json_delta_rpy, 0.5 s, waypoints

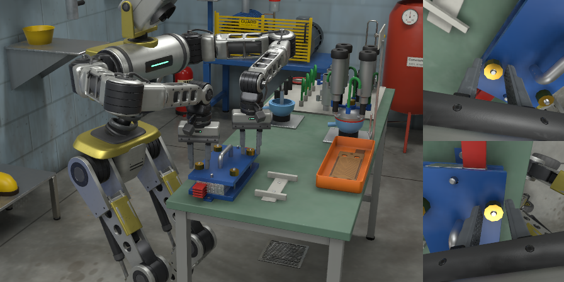R 311 -67 60, -1 0 -100, -84 -53 1, 34. L 369 106 61, 0 0 -100, -80 -60 0, 34. Base. Camera 1244 -1231 708, -57 74 -36, 80 61 0

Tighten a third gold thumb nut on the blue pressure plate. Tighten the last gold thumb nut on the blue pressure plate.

{"right": {"position": {"x": -0.3, "y": 0.2, "z": -0.1}, "rotation": {"roll": 0.1, "pitch": 0.0, "yaw": 67.9}, "grip": 0.30}, "left": {"position": {"x": 0.1, "y": 0.3, "z": -0.4}, "rotation": {"roll": -0.2, "pitch": -0.4, "yaw": 67.4}, "grip": 0.30}}
